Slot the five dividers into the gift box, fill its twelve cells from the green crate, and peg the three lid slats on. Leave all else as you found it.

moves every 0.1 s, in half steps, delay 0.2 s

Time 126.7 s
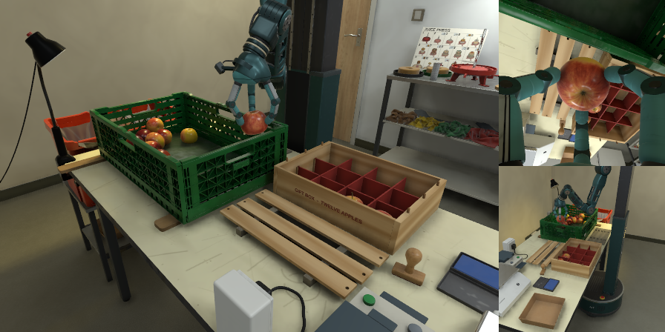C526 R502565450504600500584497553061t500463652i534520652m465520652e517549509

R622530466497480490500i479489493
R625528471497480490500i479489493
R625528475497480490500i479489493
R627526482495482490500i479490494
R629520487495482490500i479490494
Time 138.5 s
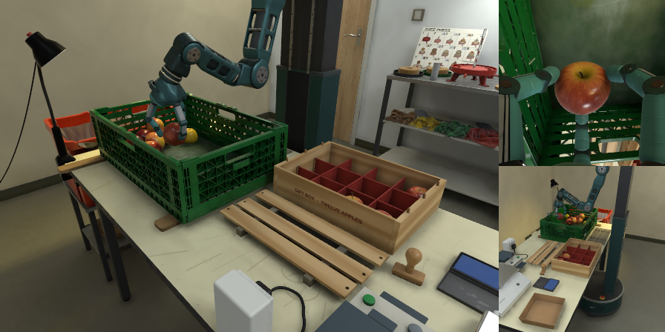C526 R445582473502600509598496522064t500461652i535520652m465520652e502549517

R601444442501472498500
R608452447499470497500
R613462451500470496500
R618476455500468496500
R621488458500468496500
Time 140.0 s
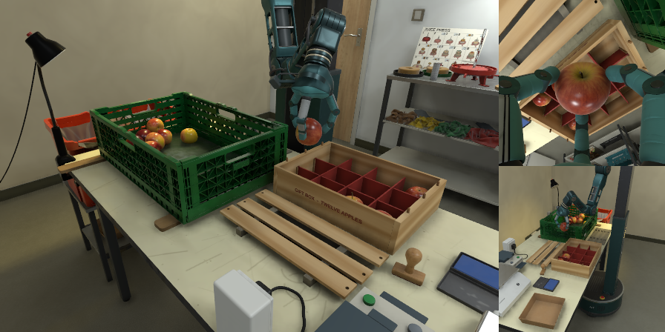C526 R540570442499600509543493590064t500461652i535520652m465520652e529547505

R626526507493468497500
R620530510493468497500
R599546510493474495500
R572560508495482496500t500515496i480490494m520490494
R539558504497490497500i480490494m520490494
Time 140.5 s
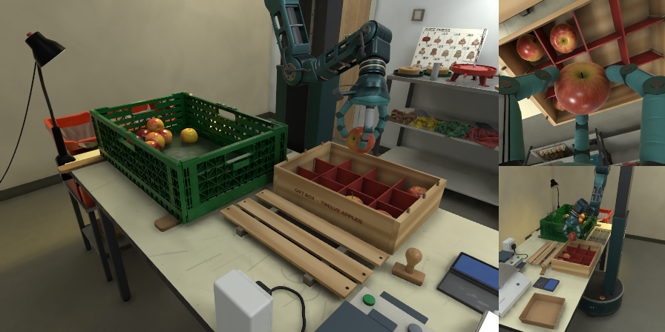C526 R574577443498600502514498599064t500461652i535520652m465520652e540545507

R513542501499496497500i480490494m520490494
R501524498i480490494m520490494
Ri480490494m520490494
R500500500i480490494m520490494
Ri480490494m520490494
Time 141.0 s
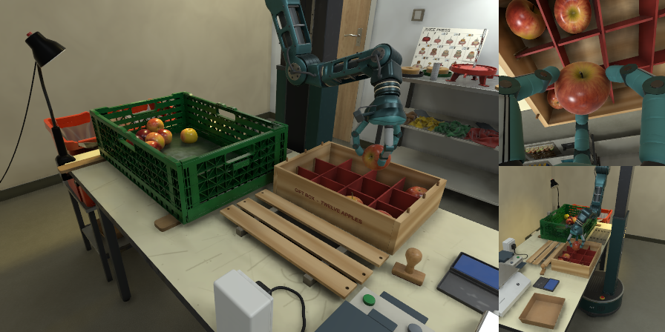C526 R584589444500600500505500600064t500461652i535520652m465520652e542546510

R499502502i480490494m520490494
R499516502i480490494m520490494
R500532500i480490494m520490494
R500556500i480490494m520490494
R500572500i480490494m521490494
R500572500i480490494m521490494
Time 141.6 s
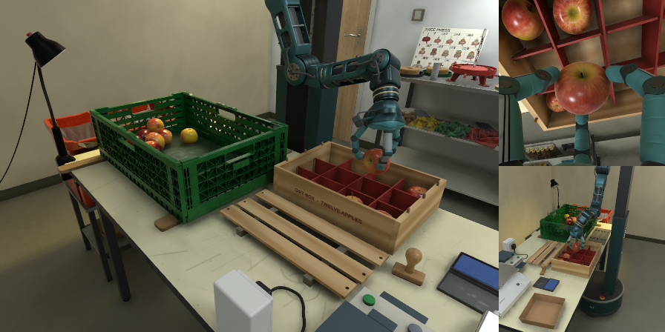C526 R584593444500600500505500600064t500461652i535520652m465520652e541546510

R502564501i480490494m521490494
R501548503i480490494m520490494
R500532500t500512497i484492496m516492496
R500516500t500504499i495497499m505497499
Rt500499500i501500500m499500500
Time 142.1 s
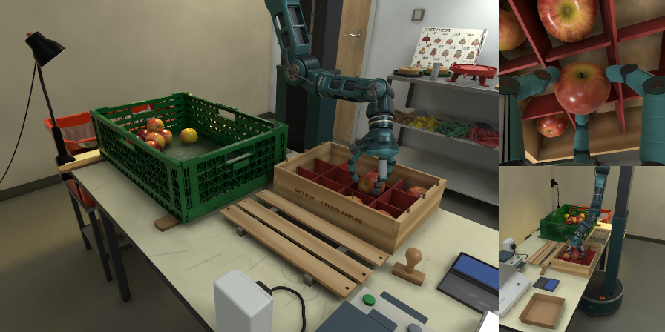C526 R584611444500600500505500600064t500461652i536520652m465520652e541546510

Rt500499500
Rt500498500i501501500m499501500
Rt500498500i502501500m498501500
Rt500497500i501501500
hold
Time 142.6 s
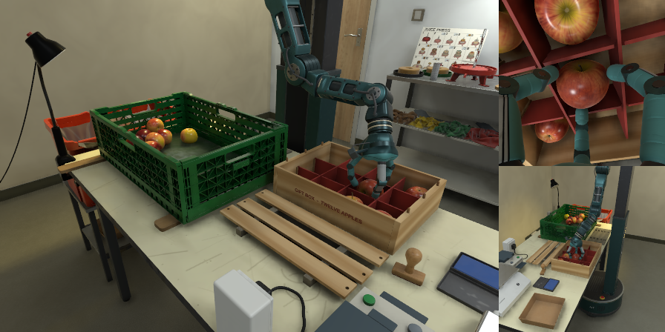C526 R584613444500600500505500600067t500459652i537521652m464521652e541546510

Rm498501500
hold
Rt500498500m498501500
hold
Rm498501500
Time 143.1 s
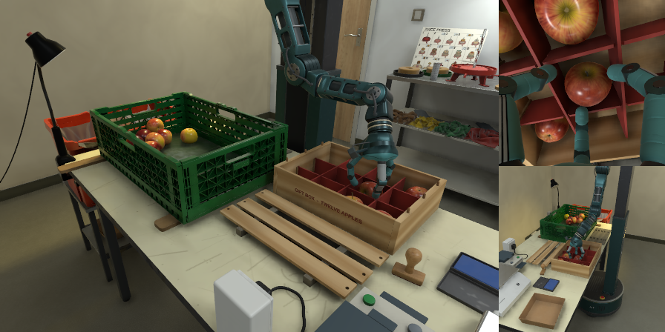C526 R584613444500600500505500600070t500457652i538522652m463522652e541546510

R500498500t500498500i501501500m497502500
R500484500
R496466499t500496500i503502500m495503500
R484444492499504502500t500497500m498501500
R466430483499510502500
R434442466497518501500
R405462453497526503500
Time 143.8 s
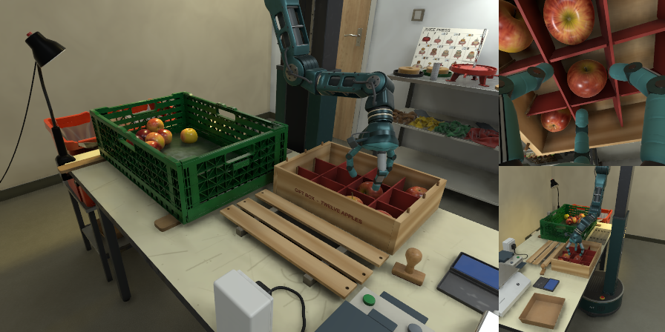C526 R582604443500600500507500600078t500453652i540523652m459524652e540547511

R390472451499528504500
R385474454499528504500
R385474460500530504500
R384472466500530504500
R382468472501528503500
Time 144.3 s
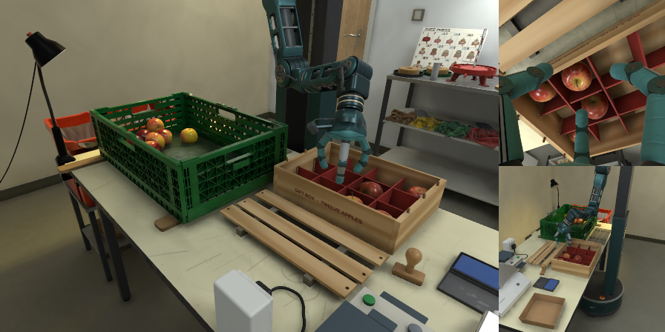C526 R557594432498600498528503596078t500452652i541523652m459524652e533547508

R380466478504528501500
R382462483504528501500
R384458490504526501500
R383456498504526501500
R383458504503528499500
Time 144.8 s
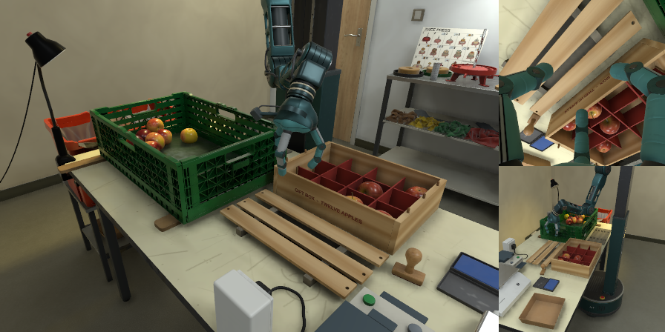C526 R521584425497600502556500583078t500452652i541523652m459524652e525546502

R382460511503528499500
R381464519502526501500
R380470527500526500500
R382478534500528500500
R385486544500528500500
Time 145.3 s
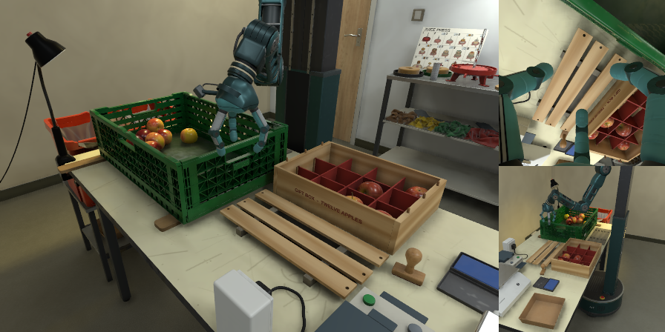C526 R492574428499600504573498568078t500452652i541523652m459524652e513544497

R387492553497528501500
R393496562497528501500
R398498570497526501500
R403500579497526501500
R408502585497528501500
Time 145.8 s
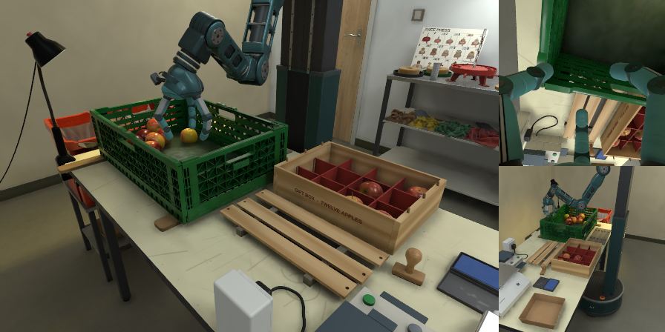C526 R458570443501600502590498544078t500452652i541523652m459524652e501543500

R414502589499528502500
R420504596502528501500
R425508600502528501500
R430510604500528500500
R436514606500528500500
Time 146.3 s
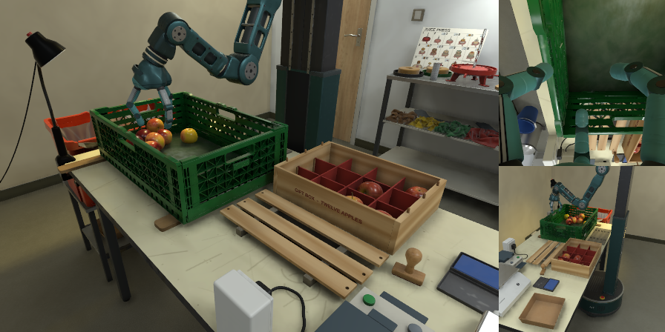C526 R434571468502600501598498518078t500452652i541523652m459524652e493545509

R440520607502528501500
R443526609502528501500
R448532608501528503500
R453538606501526503500
R457546601501524503500
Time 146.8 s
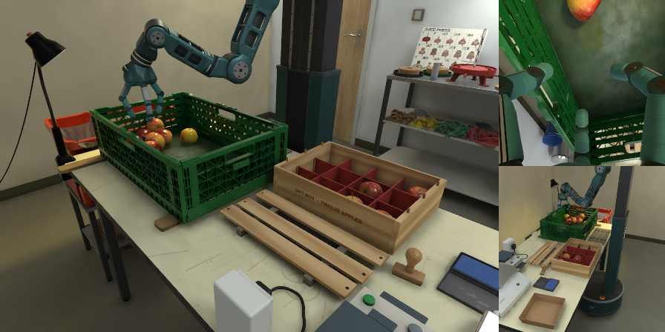C526 R418576495502600500600498494078t500452652i541523652m459524652e488546520

R469562576500520504500
R481574549501512503500
R492564521501506503500
R499544504501502503500
R501522498
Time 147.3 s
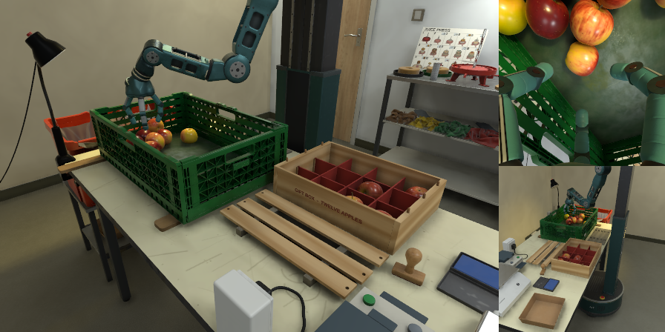C526 R408591518501600499597499474078t500452652i541523652m459524652e488547528

hold
hold
R501518498i499500500
R503540499t500501500
R503560499
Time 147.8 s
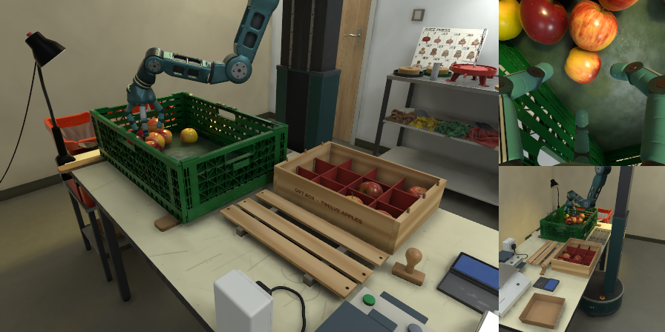C526 R408597519500600500596500473078t500452652i541523652m459524652e489548529

R503570497
R503564499
R502548501
R500524500
hold
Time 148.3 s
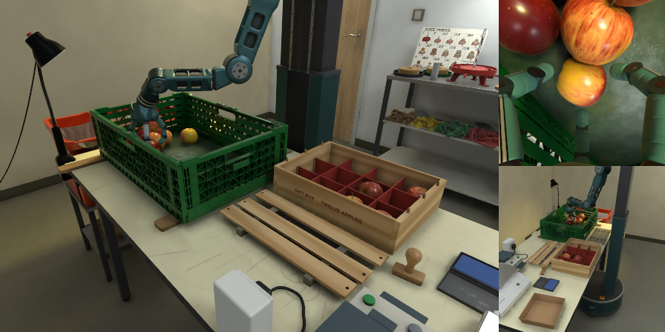C526 R409614519500600500596499473077t500453652i540523652m459524652e489548529

hold
Rt500503500i498499500m502499500
Rt500505500i496498500m504498500
hold
Rt500505500i496498500m504498500
Rt500505500i496498500m504498500
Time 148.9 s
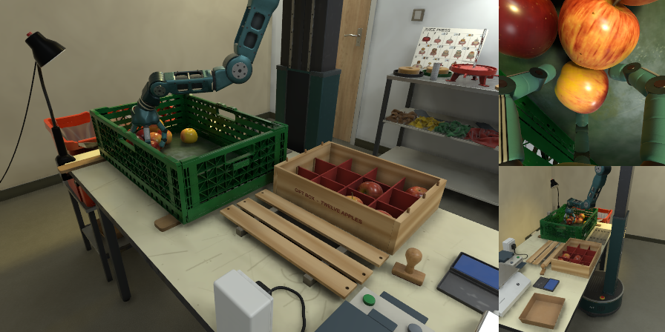C526 R409616519500600500596500473073t500456652i539522652m460523652e489548529

Ri496498500m500500501
Rt500500501i500500501
Rt500505499i493496499m508495499
Rt500512497i485491496m517490496
Rt500516495i479488493m521488494
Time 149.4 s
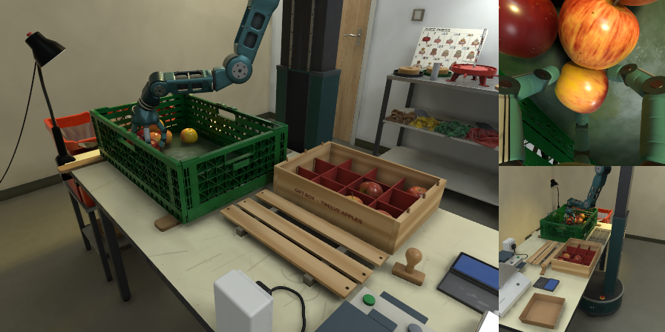C526 R409615519500600500596500473067t500460653i536521653m461522653e489548529

hold
hold
R500484500
R500466500
R503446497
R509432486503498499500
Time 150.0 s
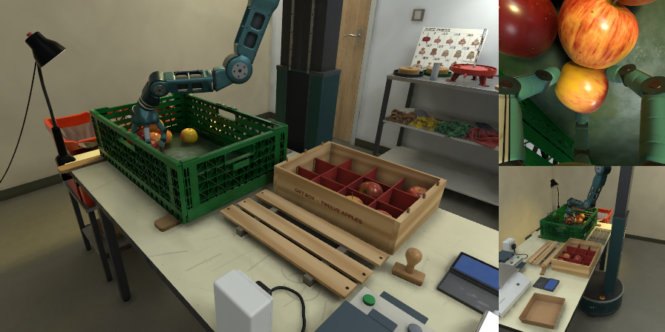C526 R409614519500600500596500473063t500462652i534520652m464521653e489548529

R523430457504492495500
R537438431505488493500
R549442412505486493500
R556444404505484491500
R562446404505484493500
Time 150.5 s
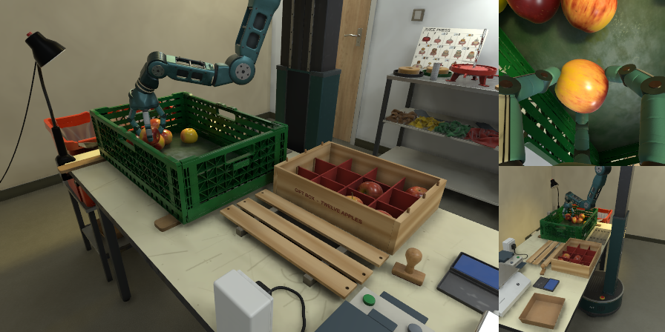C526 R414598510502600502598498478063t500462652i534520652m464521653e491548526

R566448405504484495500
R570450407502484494500
R572450408502484494500
R574450408501484496500
R577450410501484498500
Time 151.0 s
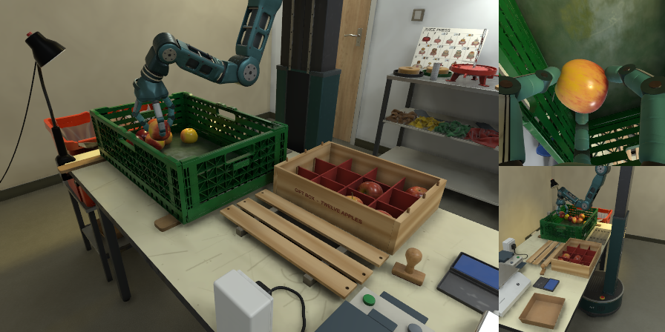C526 R431583484506600507600494493063t500462652i534520652m464521653e494547517

R580452413498484499500
R585454417498484499500
R590458421498484499500
R595462425497486501500
R601472432497484501500
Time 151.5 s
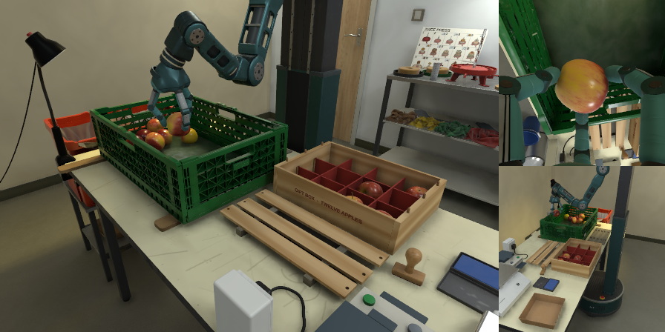C526 R452570460505599509599494508063t500462652i534520652m464521653e498545504

R607482438497484501500
R611492444497484501500
R615504452499484502500
R618516461500484500500
R618522470500484500500
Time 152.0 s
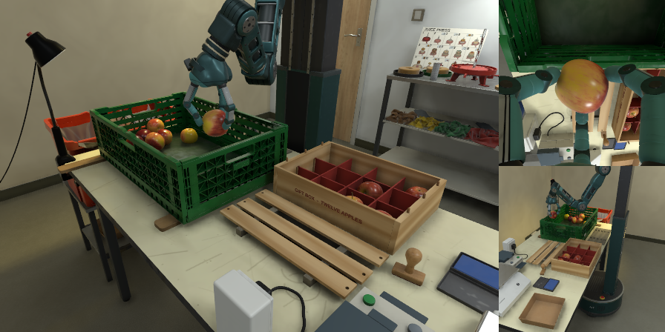C526 R481564442502600507597497523063t500462652i534520652m464521653e509542495

R620528482502484501500
R619530490502484501500
R621530497500484500500
R621528503497484501500
R622524512497484501500
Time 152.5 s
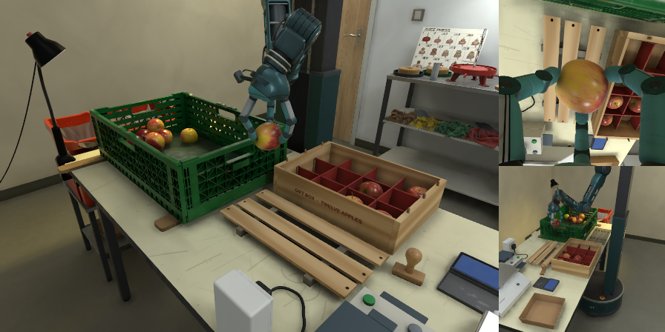C526 R514570434499600508592498538063t500462652i534520652m464521653e524542494

R621520519496482500500
R621514525496482500500
R620510529496482499500
R619508535494482498500
R619506541493482497500
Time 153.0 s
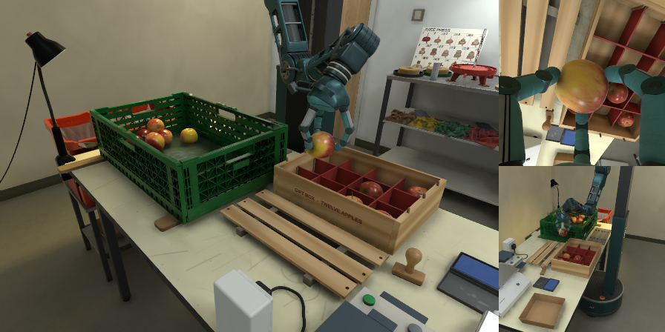C526 R547577438495600505585502553063t500462652i534520652m464521653e537543499

R615504546493480497500
R613504552491480496500
R611504557491480496500
R606506560491480496500
R585524552491484495500
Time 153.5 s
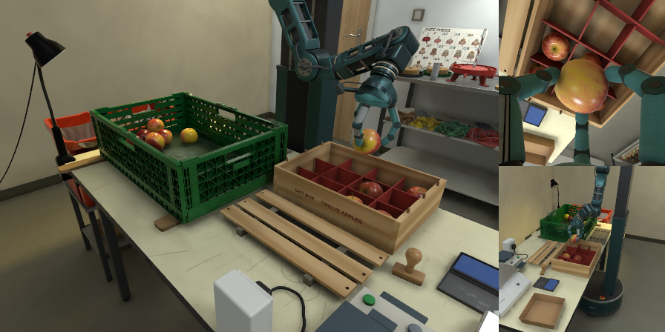C526 R580579449496600497574505567063t500462652i534520652m464521653e550542506

R562544539493488495500
R534548522i481488493m520490494
R512538509
R501520503501498498500i481488493m520490494
Ri481488493m520490494
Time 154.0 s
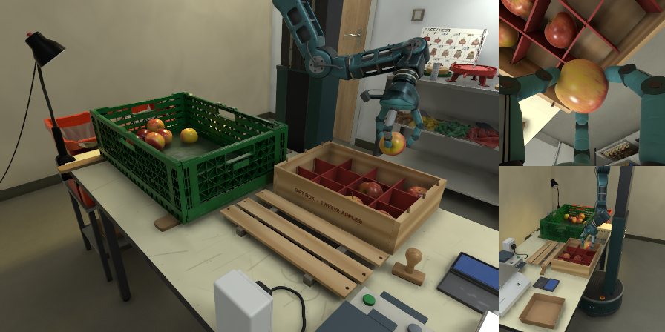C526 R601587461499599489565509576063t500462652i534520652m464521653e557541513

R498498499i481488493m520490494
Ri481488493m520490494
Ri481488493m520490494
Ri481488493m520490494
R500508500i481488493m520490494
R500522500i481488493m520490494
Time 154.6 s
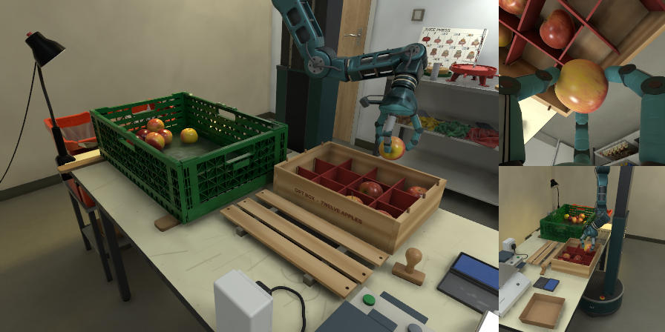C526 R601590461500599490564508576063t500462652i534520652m464521653e556541513

R500542500i481488493m520490494
R500564500i481488493m520490494
R500572500i481488493m520490494
R500568500i481487493m520490494
R500556500i481487493m520490494
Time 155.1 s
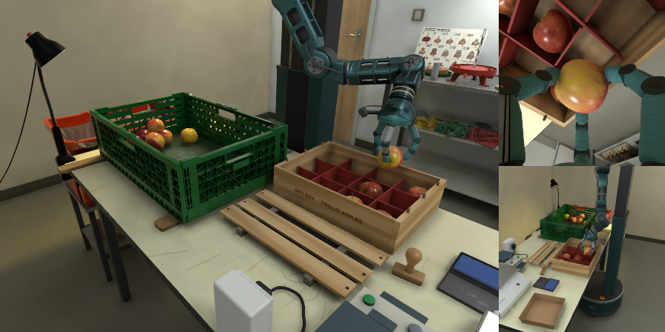C526 R601599461499599490564508576063t500462652i534520652m464521653e556541514

R500540500i481487493m520490494
R500522500t500507498i490493497m510495497
R499508502t500501500i499500500m500500501
Rt500499500i501500500m499500500
Rt500499500i501501500m499501500
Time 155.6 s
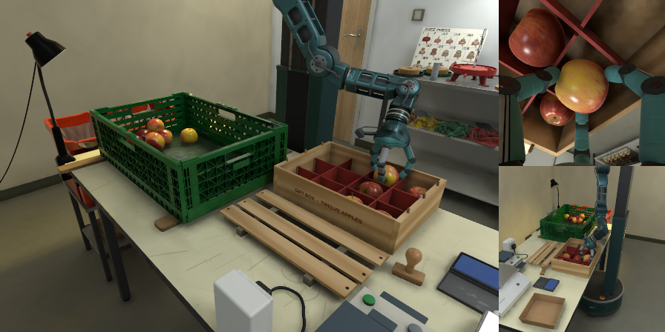C526 R601613461500599490564508576063t500462652i534520652m464521653e558540512

Rt500498500i501501500m498501500
Rt500498500i502501500m498501500
Rm497502500
hold
Rm496502500
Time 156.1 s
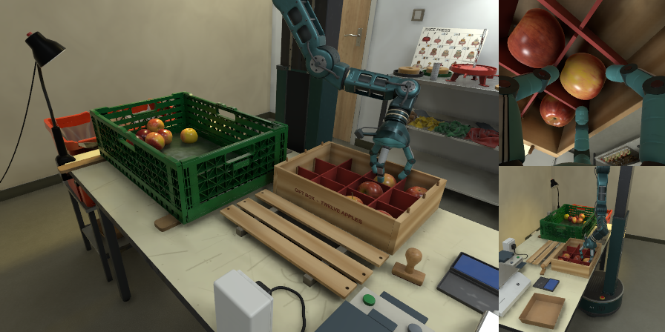C526 R601613461500599490565508576067t500459652i536521652m463522653e557540512

Ri502501500
hold
Ri503502500m495503499
hold
R501490503t500498500i505503500m493504499
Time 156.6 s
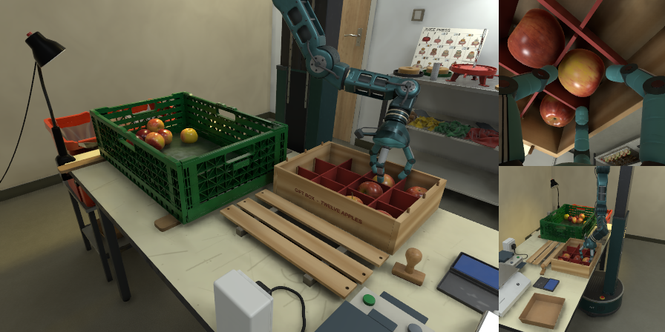C526 R601613461500599490565508576068t500459652i536521652m462522653e558540512

R501474503m493504500
R495452496499502502500t500494500i507504500m491505500
R477432487500508504500i503501500
R448432469502518507500i501500500m501499500
R416448451503528510500m504498500
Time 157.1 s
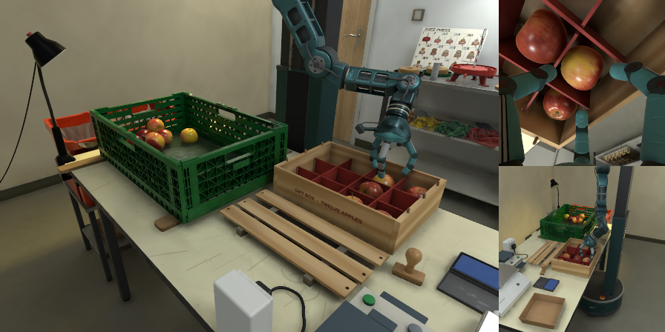C526 R601607460499599489565508576079t500456652i541524652m456526652e556541513

R396464443504534512500
R388474444503536514500
R385476447501534513500m502499500
R385476454500532511500
R381478459500530511500
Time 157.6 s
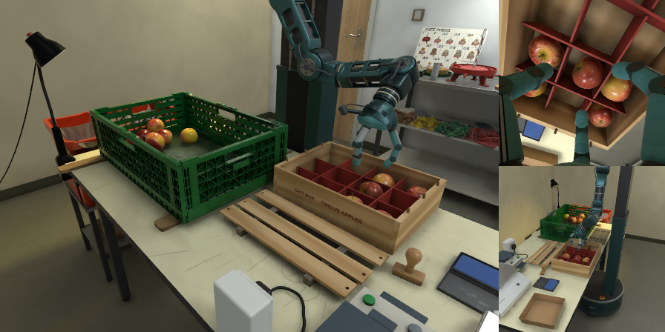C526 R581595450490599493580512559081t500452652i543525652m457525652e550542507

R379476462500528511500
R380472467498528510500
R380470473498526510500
R379466479498524510500
R380462484497524507500
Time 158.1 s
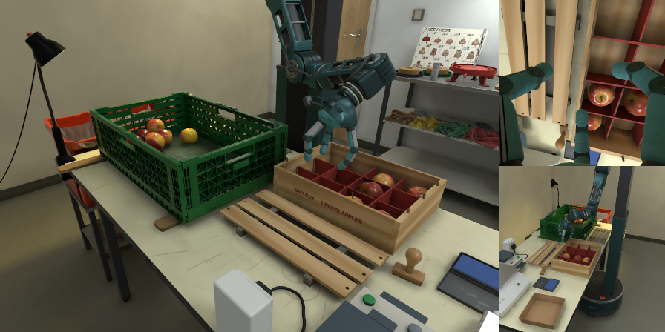C526 R544587437479598499593521531080t500452652i542525652m458524652e540543500

R380460490497524507500
R379460498497524507500
R379462507497526507500
R380464516496528509500
R382470528496530509500
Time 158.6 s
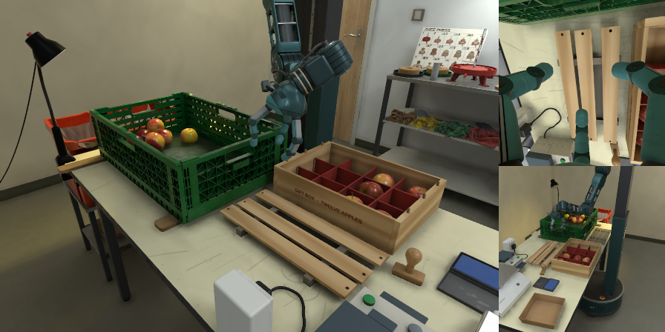C526 R510577434473596503596527508080t500452652i542525652m458524652e528543496

R382478539497530507500
R384486550497532507500
R388496562497536507500
R396506571497538507500
R402510578499538508500
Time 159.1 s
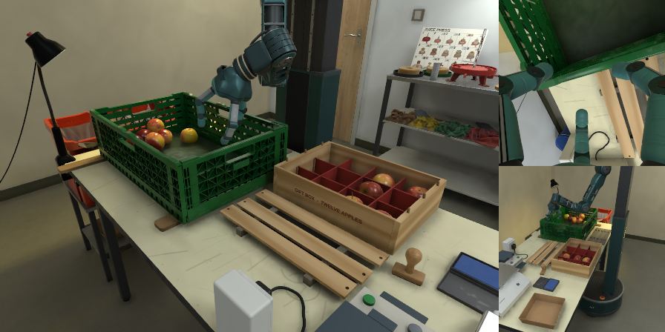C526 R477569443468595508592533480080t500452652i542525652m458524652e516544497

R410516585500538506500
R416520592500538506500
R420524596502538507500
R422524598502538507500
R425524600502536507500
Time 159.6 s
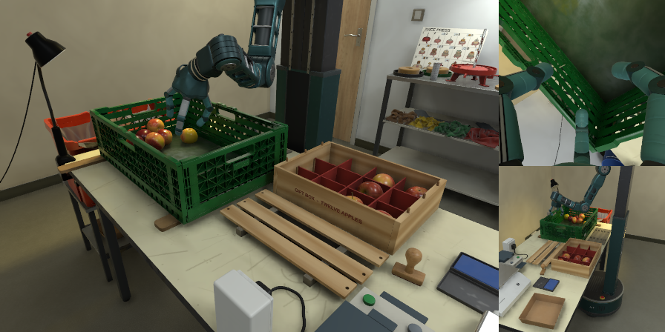C526 R451573466468593518577536448080t500452652i542525652m458524652e506546505

R431526602502536507500
R433526603502534507500
R434528605502534507500
R438530607500532506500
R441532608499530508500
